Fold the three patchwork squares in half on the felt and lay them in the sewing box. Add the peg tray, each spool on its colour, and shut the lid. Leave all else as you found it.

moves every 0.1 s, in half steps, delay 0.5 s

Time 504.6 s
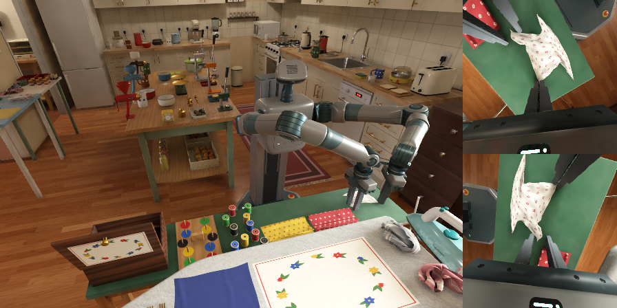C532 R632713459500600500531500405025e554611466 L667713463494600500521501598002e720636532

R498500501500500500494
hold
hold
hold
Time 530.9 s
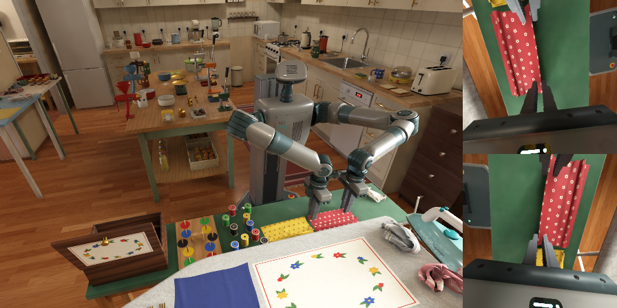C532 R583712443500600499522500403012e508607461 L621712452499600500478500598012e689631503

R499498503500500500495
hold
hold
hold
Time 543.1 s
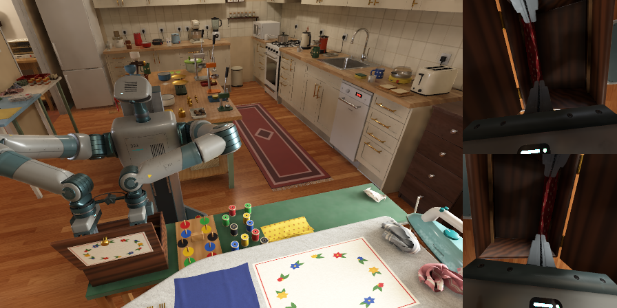C532 R383693386505598479523478405002e301601421 L421693395505598479476522595002e492614449

R490532547513500501500e500514493 L490534547511500502500
R490530544511500502500 L490532544511500502500
R491528539511500502500 L491528539512500504500
R493526533512500504500 L493526533514500503500
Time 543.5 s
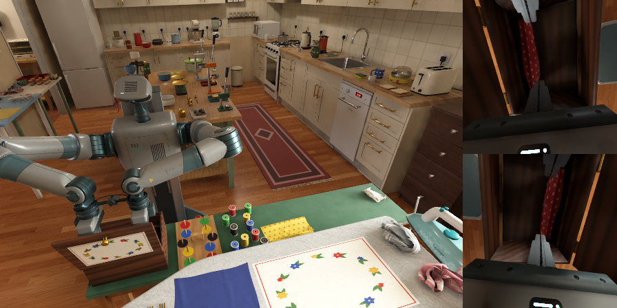C532 R382698392503599485523485404002e301603420 L420698401503599485476515596002e493617448

R494524528512500504500 L494524528514500503500
R497520521511500502500 L496520519511500502500e496516493
R498514515508500502500 L498514515
R499508510 L498508511504500502500
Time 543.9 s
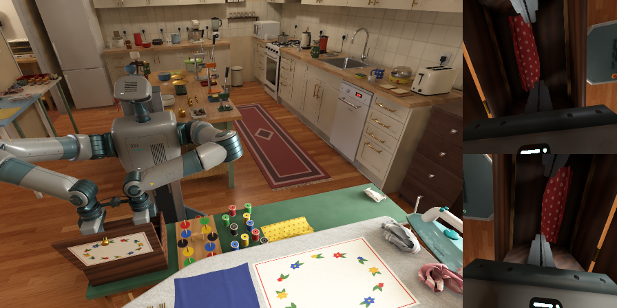C532 R380704399502600492524492403002e301605419 L418704408502600491476509597002e494621447

hold
hold
hold
hold
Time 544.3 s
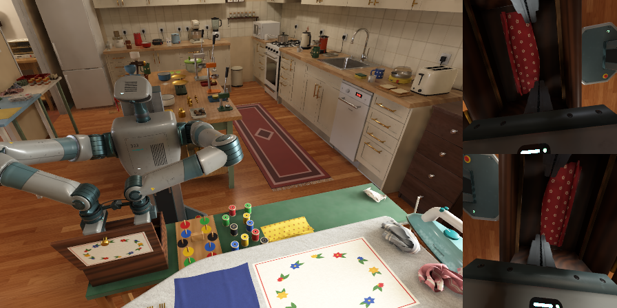C532 R379708403500600499524499403002e301607418 L417708412500600499476501597002e494624446

R500498504 L502498503
R500498507 L502498506
R498498511 L499500510
R498498515 L498500515
R497500518 L496500519
R496500519 L496500519
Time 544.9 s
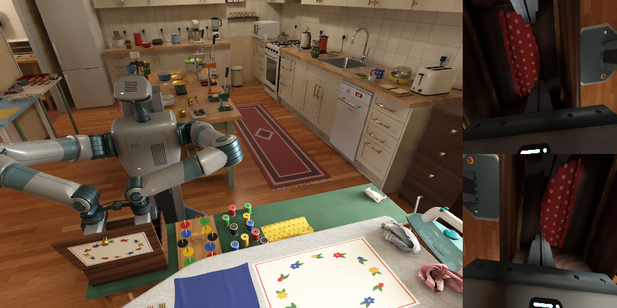C532 R379709404500600500524500403002e301608417 L417709413499600500476500597002e494625446

R496500519 L496500519
R496500519 L496500519
R496498517 L496498517
R499498513 L499498513
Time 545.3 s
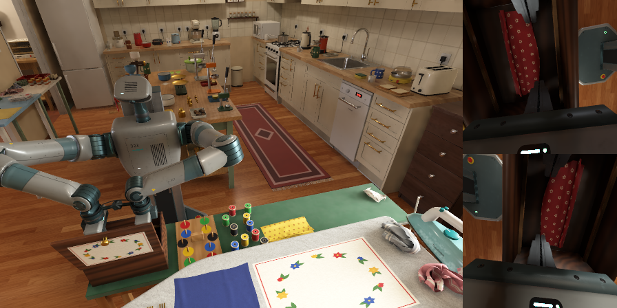C532 R378709405500600500524500403002e301608417 L416709414499600500476500597002e494624446

hold
R500498504
hold
hold
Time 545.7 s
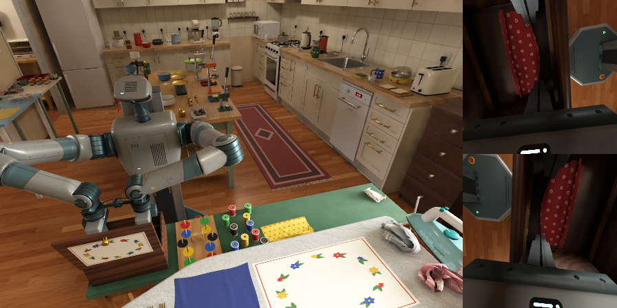C532 R378709408500600500524500403002e300608418 L416709417499600500476500597002e494624446

R501498502500500500510 L499498503500500500507
R501498502500500500507 L501498502
hold
hold
R501498502500500500507 L501498502500500500506
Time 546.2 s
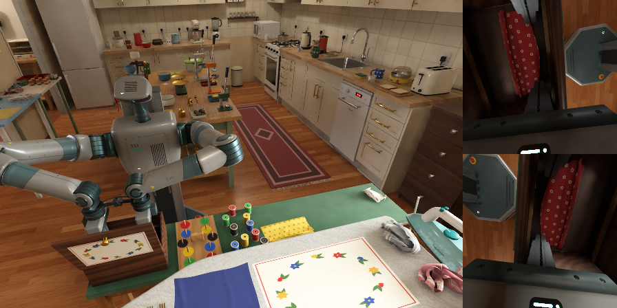C532 R377709409500600500524500403002e300608418 L415709418499600500476500597002e494624446

R500496500 L501496502
R502492499500500500507 L500492500
R502486499 L502486499
R503476501 L502478499500500500505
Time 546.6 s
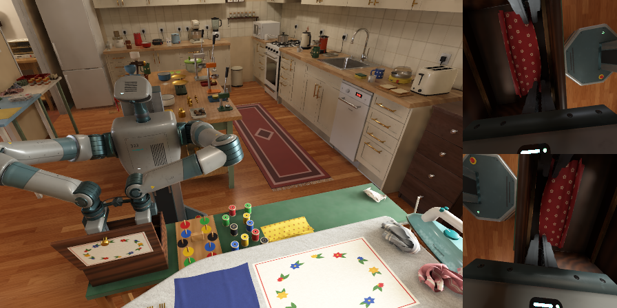C532 R377709409500600500524500403007e300608418 L415709418499600500476500597008e494624446

R501468502e501482509 L502468499
R502454499500500500506 L502454499500500500503
R502442496 L504440495
R506428491 L506428491
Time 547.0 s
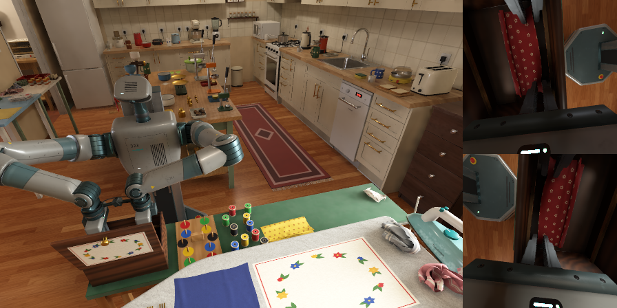C532 R377709409500600500524500403016e300608418 L415709418499600500476500597014e494624446

R509420487 L510420486e501460516
R513418480498500501503 L512418481500500500504
R516424473 L517424475
R521430466 L519430467
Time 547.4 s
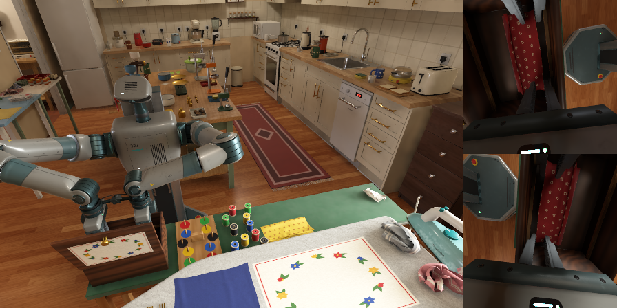C532 R377705408500600500524500403022e299605419 L415705417499600500476500597022e494622447

R524436459e527480502 L525438461
R522446460e529484498 L525446461
R522458467e527488497 L522458467
R515470479e519494497 L515470479
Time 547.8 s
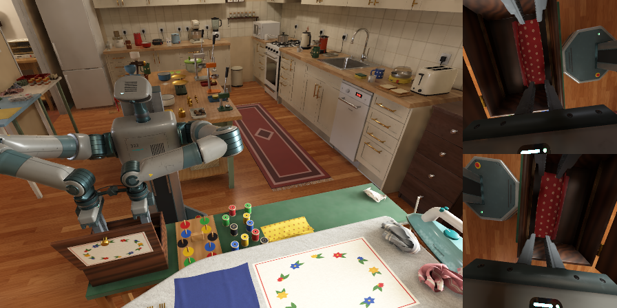C532 R378693406500600500524500403025e298601422 L417693415499600500476500597026e494616449

L507484489
hold
hold
L501498502
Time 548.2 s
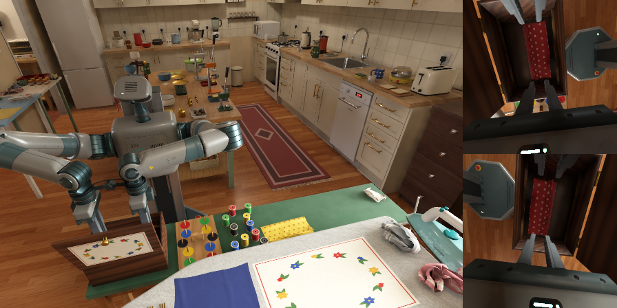C532 R382682400500600500524500403025e302597423 L420682409499600500476499597026e494612451

hold
B500501500
B500505500
R501498502 B500512500
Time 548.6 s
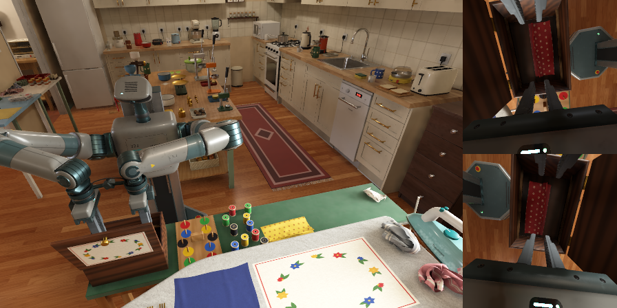C532 R384679397500600500524500403025e304596423 L422679406499600500476499597026e494611451

B500521500
B500530500
B500538499
B501545499
B501552499
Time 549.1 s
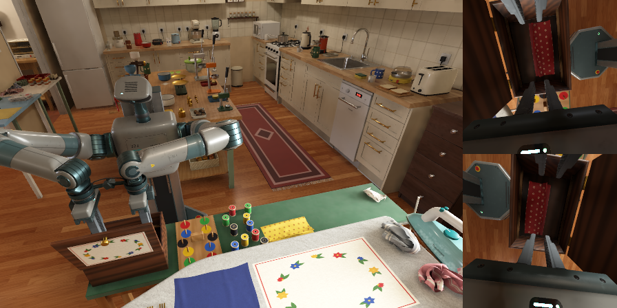C532 R384679397500600500524500403025e305596424 L422679406500600500476500597026e495611451

B501557499
B500562499
B500566500
B500569500
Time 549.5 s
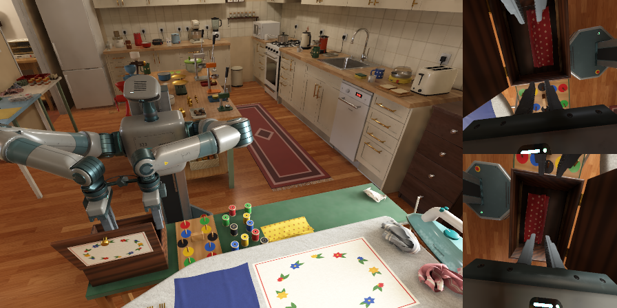C532 R396679400500600500524500403025e316596427 L434679409500600500476500597026e506611454

B501571499
B501572499
B501572499
B501570499
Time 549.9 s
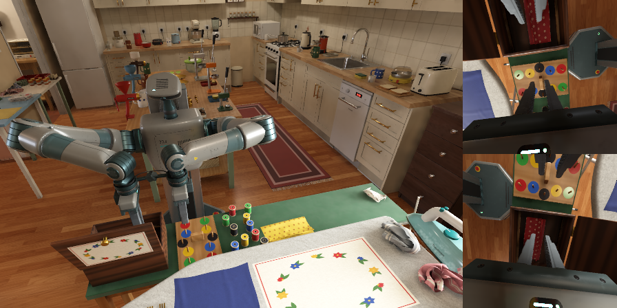C532 R418679406500600500523500403025e339596433 L456679415500600500476500597026e529611460

B501567499
B500563500
B500558500
B500553499
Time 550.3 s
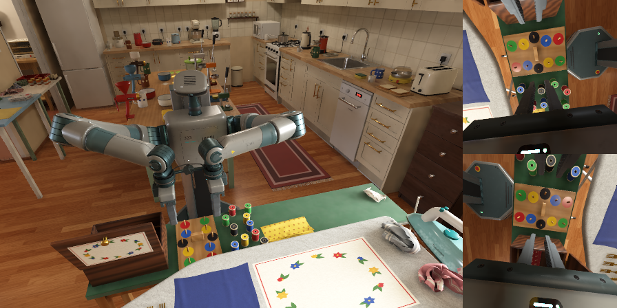C532 R447679414500600500523500403025e368596441 L485679422499600500476500597026e558611467

B501547499
B500539500
B500531500
B500523500
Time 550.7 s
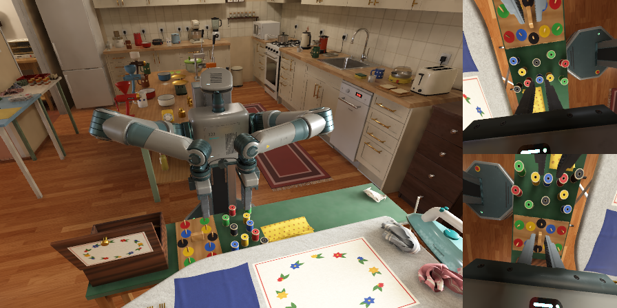C532 R475679421499600500523500403025e395596448 L513679429499600500476500597026e586611474

B500515499
hold
hold
hold
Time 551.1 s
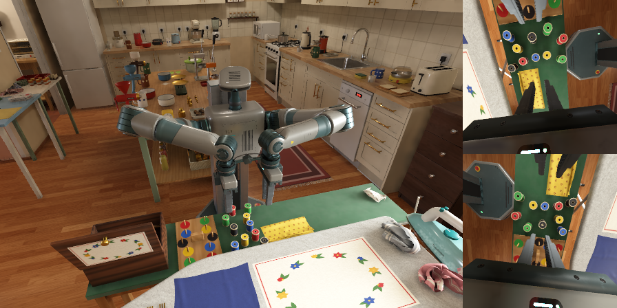C532 R495679426499600500523500403025e415596453 L533679435499600500477500597026e605611479

R510504505 L511504507 B500501500
R531510511 L531512511
R556522517500498500500 L555522520500498500500
R573532522 L573532525
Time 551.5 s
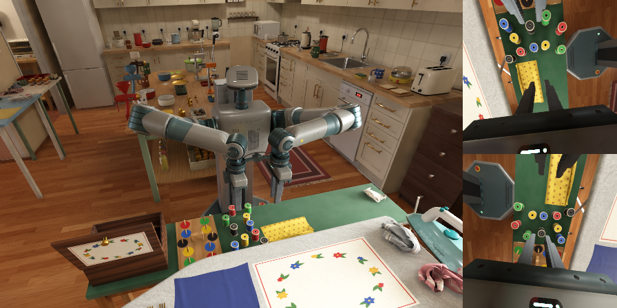C532 R501679428499600500523500403025e422596455 L540679436499600500477500597026e612611481

R580542525500496500500 L581542527500498500500
R584548525e583510474 L585548529500498500500e578528533
R585558522e588516470 L586560524
R583568516e588524470 L583568518
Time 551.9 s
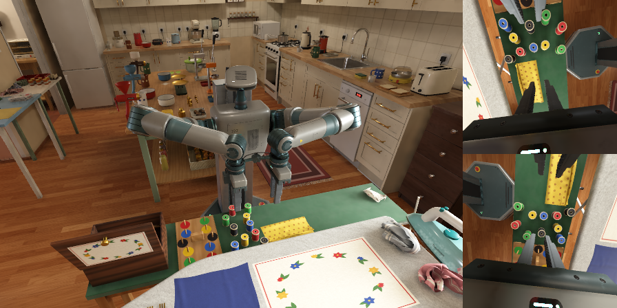C532 R502679428500600500523500403025e423596455 L540679437500600500477500597026e614612482

R575570509e581532470 L573570511
R562564504e567534474 L560564505
R537542502e543526482 L537542502
R518522503e520516490 L518522503
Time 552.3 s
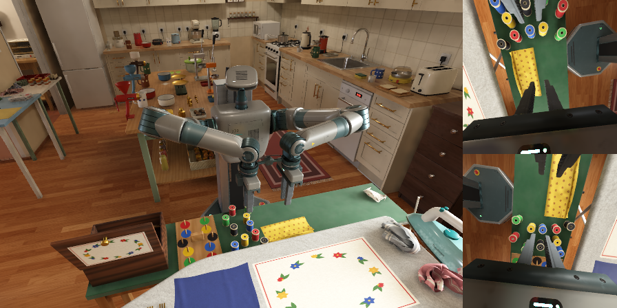C532 R514686432499600500524500403025e434597451 L553686441499600500476500597026e625616486

R504506502e507508496
hold
hold
hold
